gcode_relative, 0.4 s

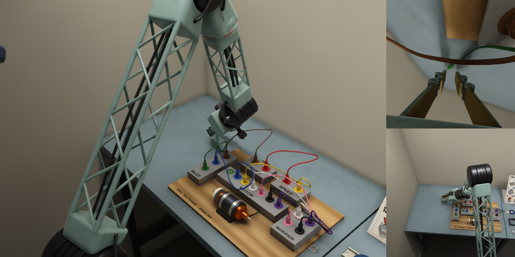R 411 -712 59, 67 -30 -68, 19 95 -24, 31. Camera -551 133 897, 67 -51 -55, -62 -78 -4

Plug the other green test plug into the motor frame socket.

G91 G1 X3.5 Y-3.8 Z-10.4 A9.5 B-6.2 C-20.6 S30.6
